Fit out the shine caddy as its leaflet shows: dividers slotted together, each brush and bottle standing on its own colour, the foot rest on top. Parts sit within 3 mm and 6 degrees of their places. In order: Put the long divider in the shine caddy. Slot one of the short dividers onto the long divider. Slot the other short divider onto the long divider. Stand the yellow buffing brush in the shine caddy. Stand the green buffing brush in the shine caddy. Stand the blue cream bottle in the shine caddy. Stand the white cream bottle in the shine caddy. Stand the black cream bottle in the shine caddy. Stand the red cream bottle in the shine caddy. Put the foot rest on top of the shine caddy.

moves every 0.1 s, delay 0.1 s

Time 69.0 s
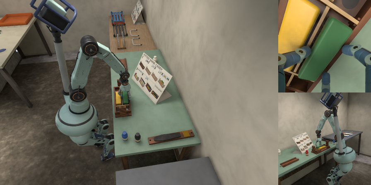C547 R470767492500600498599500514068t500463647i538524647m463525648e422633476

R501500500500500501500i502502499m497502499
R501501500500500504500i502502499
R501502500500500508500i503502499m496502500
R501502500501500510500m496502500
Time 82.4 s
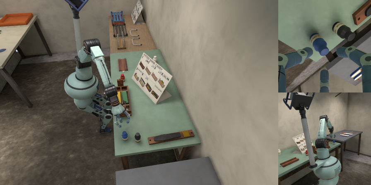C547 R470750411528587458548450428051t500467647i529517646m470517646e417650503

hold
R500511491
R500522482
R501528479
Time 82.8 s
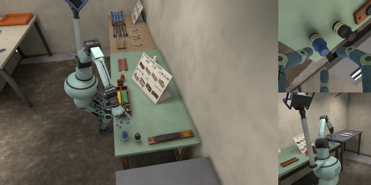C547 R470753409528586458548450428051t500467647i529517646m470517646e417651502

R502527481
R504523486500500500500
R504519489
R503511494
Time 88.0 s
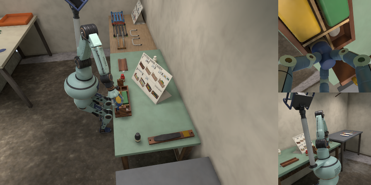C547 R455762462529592472563460433023t500485644i519510645m481511646e410635526

hold
R500499500
R500498500
R500498500
R499498500
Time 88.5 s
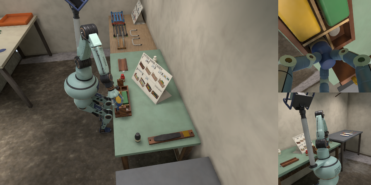C547 R455761462529592472563460433023t500485644i519510645m481510646e410635526

R499501500t500511494i472492484m527490484
R499503500
R500503500
Rt500510495i473492485
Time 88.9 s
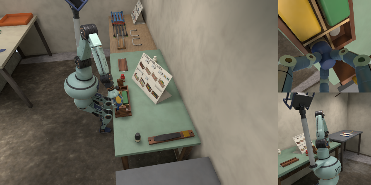C547 R455761462529592472563460433023t500485643i519510645m480511646e410635526

hold
R500501500
R500500500
hold
hold
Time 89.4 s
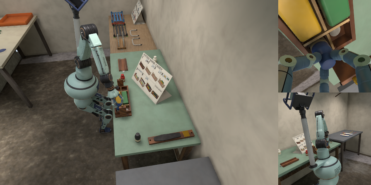C547 R455761462529592472563460433023t500485644i519510645m480511646e410635526

Rm528491484
Rt500509496i476492487m523490487
R500501500t500504499i489497496m511496496
Rt500499500i501500500m499500500
R500502500t500497500i502501500m498501500
R500501499t500495500i503502500m496502500
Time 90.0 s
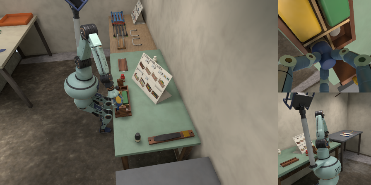C547 R455762462529592472563460433026t500484644i521511646m479511646e410635526

R500488499t500490501i505504500m495504500
R501471500t500490502i506505501m495504501
R505457506499498500500t500492502i504503501m498502501
R510451512499495500500i501501500
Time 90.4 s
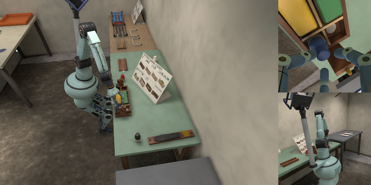C547 R456754462529592472563460433041t500474645i526515646m474515646e407633529

R517448516498492500500t500498501
R522448520498491500500i499500500
R525450523498490500500t500499500
R527451526499489500500
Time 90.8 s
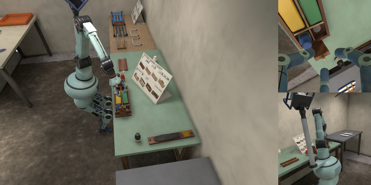C547 R463731470532591473570458442043t500471647i526515646m474515647e398627543

R529454529499489500500
R531460532499490499500
R533468539501490499500
R534476545502490499500
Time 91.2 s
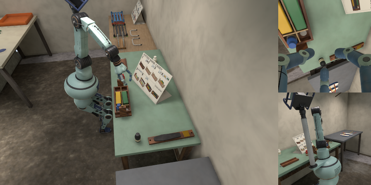C547 R477712483537590476578456455043t500470646i526515646m474515647e391625551

R531483548502490498500
R526487553502490498500
R519490558503491498500
R513492559504491498500
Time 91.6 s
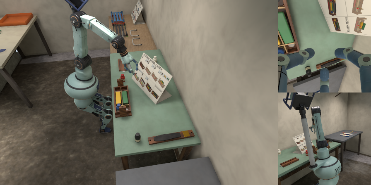C547 R489705506541590484583456465043t500470646i526515646m474515647e388624554

R510494560504491499500
R511496560504492499500
R513498559504492499500
R515499559504491499500
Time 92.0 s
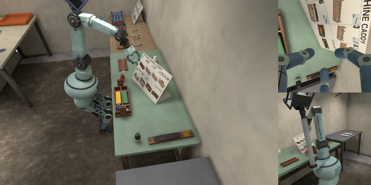C547 R493702532544589492586456473043t500470646i526515646m474515647e383624555

R517500560504491499500
R518501560504491499500
R517502559503490499500
R516503560503490498500
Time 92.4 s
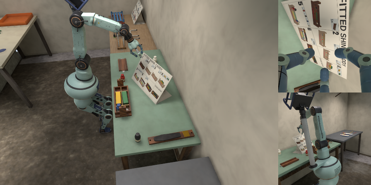C547 R500702558545589501588456483043t500470646i526515646m474515647e386624554

R510506561502489498500
R502508561501487499500
R501511561501486499500
R506514560500485498500
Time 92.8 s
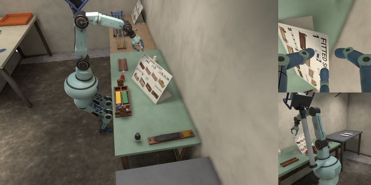C547 R503704584546588510589454497043t500470646i526515646m474515647e391625555

R514518558500486498500
R521521554499487498500
R526527550499487498500
R529533547499488497500
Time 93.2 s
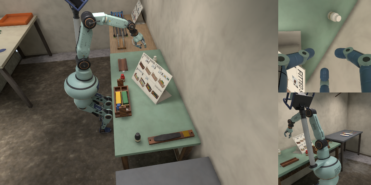C547 R509711609546587517586452516043t500470646i526515646m474515647e402629561

R530537542498489497500
R530541540498490497500
R529541537498491497500
R527541533498491497500
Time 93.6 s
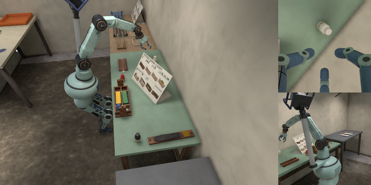C547 R521727627546587521581450530043t500470646i526515646m474515647e419639572

R522540527499493498500
R518540521500495498500
R512536513500496499500
R506532506500498499500
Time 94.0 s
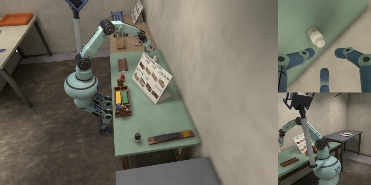C547 R529743638545586523577449539043t500470646i526515646m474515647e432651581

R502521501
R500509500
hold
hold
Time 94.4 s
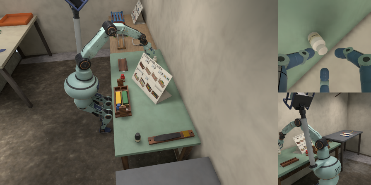C547 R530750639546586524576448540043t500470646i526515646m474515647e435655583

R508512498t500496500i504502500m496502500
R515523496
R518529497
R517527500
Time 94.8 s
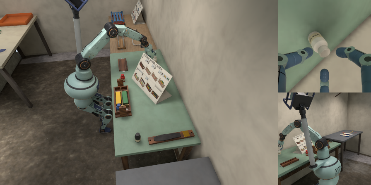C547 R534757638546586524576448539050t500467646i529517646m471516647e438659584

R514523503
R511518504
R506510502
hold
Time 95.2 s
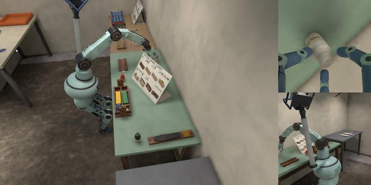C547 R540766639546586524576449540052t500466646i529517647m470517647e444668587

R500500500
hold
Rt500506500i495497500m506497500
Rt500512500i490494500m511494500
Rt500512500i490494500m511494500
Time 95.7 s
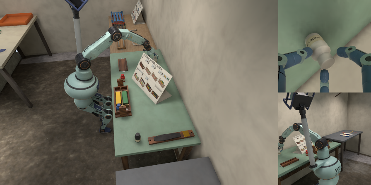C547 R540766639546586524576448539050t500467646i529517647m471516647e444669587

Rm504498500
Rt500506498i492495497m509495496
Rt500505497i491495496m510494495
R500498500t500509497i488493495m513493495
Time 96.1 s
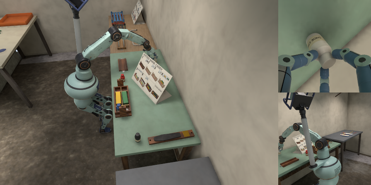C547 R540766639546586524576448539031t500478647i521512647m479512647e444669587

R499484498t500509497i488493495m513493495
R498467496500502501500t500508497i487494494m514494494
R495453489500505502500i485494493m515494493
R493445483501508504500t500507497i484494493m516493493
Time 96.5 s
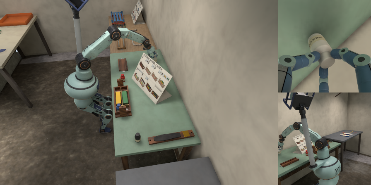C547 R540759638546586523577449539025t500482645i521509646m481509646e442665585

R491441479501510505500t500508496i483494492m517493491
R490440478501511505500t500509496i482493492m518492491
R490441478501512504500t500510496i481493491m519492491
R490441477501512505500t500510495i480492490m520492490
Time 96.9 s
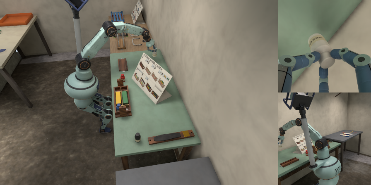C547 R536735630543588519584453527024t500482645i520509646m481508646e435653579

R489440475501512505500t500511495i479492489m521491489
R488443472501512505500t500512494i477491488m522491488
R486448466501512505500m523490487
R483454460501512505500t500513493i476490487m524490486
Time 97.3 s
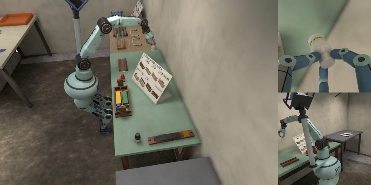C547 R532710619540591513590458511024t500483645i520509646m481508646e427644574

R480462453500512504500t500514493i475490486m525489485
R478471447500512504500i474489486m526489485
R476478444500512504500t500515492i473489485m527488484
R476482443500513504500i472488484m528488483
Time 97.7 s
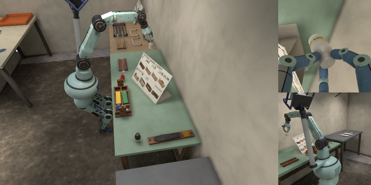C547 R524693599537593507593463494023t500483644i520509646m481508646e418636565

R475486442500513504500
R475490441499512503500
R476493442499512503500
R475495441499512503500
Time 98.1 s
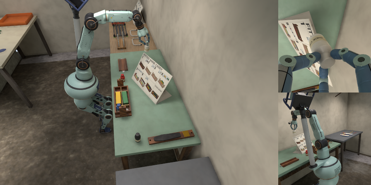C547 R514687574534594502592468477023t500484644i520509646m481508646e406630558

R475498441499512503500
R475500440499513503500
R475501441499513503500
R475503441499512502500i472489484m528489483
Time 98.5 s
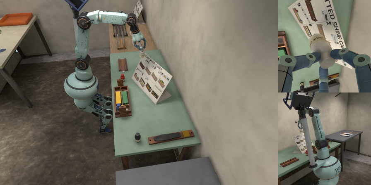C547 R504685548530595496587471461023t500484644i520509646m481508646e397626554

R476505442498512502500
R476507441498512502500
R476509441498513502500
R476511441498513501500
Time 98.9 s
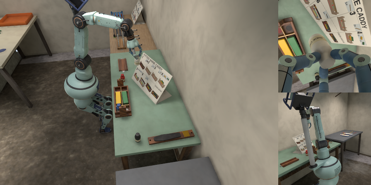C547 R493687523526596490580473446023t500484644i520509646m481509646e392625553

R476513441498512501500
R477516443498512501500i471490484m529489483
R478523445497513501500
R480530449497513501500
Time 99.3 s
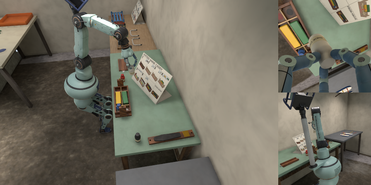C547 R483693497523596484569473433023t500484644i520509646m481509646e393625551

R481539453497513501500
R483545457497512500500
R485552462498511500500
R487555469498510500500
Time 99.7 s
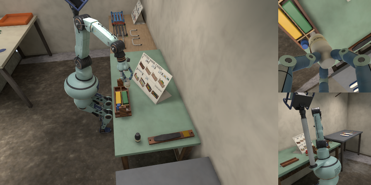C547 R475708477519596477556471422023t500484644i520510646m481509646e398627546

R490558476498508500500
R493557483498506499500
R496554489
R498548494499502500500
